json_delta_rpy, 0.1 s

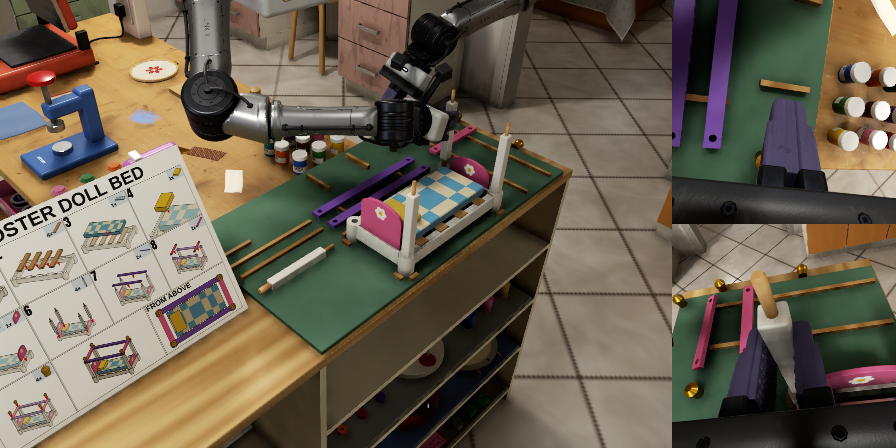R 509 6 173, -13 93 -34, 99 14 0, 16. L 374 -36 151, -9 -60 -79, -97 -12 21, 0. Base. Camera 1293 -849 817, -63 46 -63, 59 81 1

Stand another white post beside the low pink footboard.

{"right": {"position": {"x": 0.0, "y": 0.0, "z": -2.6}, "grip": 0.00}}
